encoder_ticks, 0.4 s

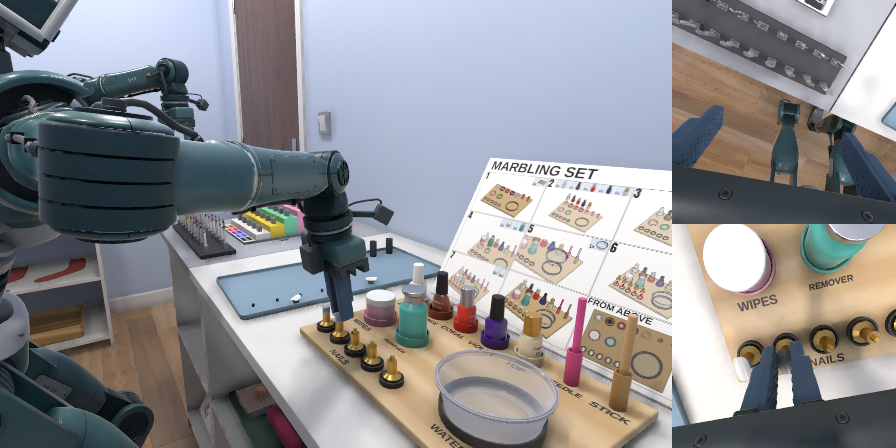R joints 110 96 -117 119 -100 77 36, 352 -441 64, 15 -3 -99, -20 -98 0, 13. L joints 123 53 -101 111 -66 98 -122, 393 223 263, 0 0 -100, 0 -100 0, 110. Torso joints 340. Base. Camera -37 -863 335, 65 72 -23, 74 -67 -1
3297,3136,712,3402,906,2926,2461,13,3447,2653,905,3317,1298,3161,663,110,340,0,0,2048

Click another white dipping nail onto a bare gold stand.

3295,3135,711,3404,904,2924,2464,36,3447,2653,904,3317,1298,3161,663,110,340,0,0,2048
